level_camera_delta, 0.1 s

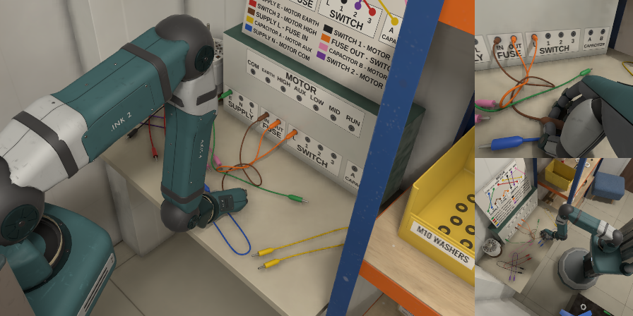R -17 920 812, -11 74 66, 99 0 17, 2, tips 19 33 107, 20 54 109, 6 45 69. Base. Camera 1717, 1 70 72, 100 -1 0

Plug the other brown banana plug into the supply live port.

R499503498479485495498t499504497i500490495m500500497 B500500500
